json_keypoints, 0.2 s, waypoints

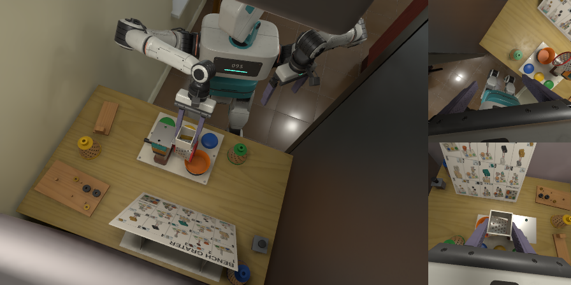R 495 -183 259, 45 -13 -88, -28 -96 0, 59. L 341 140 359, 0 0 -100, 50 -87 0, 128. Base. Camera 923 -182 1171, -41 10 -91, -5 99 13
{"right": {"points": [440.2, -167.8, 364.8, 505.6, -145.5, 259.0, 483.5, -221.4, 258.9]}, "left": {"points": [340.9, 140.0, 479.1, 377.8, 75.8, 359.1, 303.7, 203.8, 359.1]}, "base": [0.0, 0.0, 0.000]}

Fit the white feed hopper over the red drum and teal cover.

{"right": {"points": [440.4, -167.3, 356.3, 503.6, -151.3, 250.1, 485.2, -215.8, 250.6]}, "left": {"points": [341.6, 139.1, 479.1, 378.1, 75.1, 358.9, 304.4, 203.4, 359.3]}, "base": [0.1, 0.1, 0.000]}
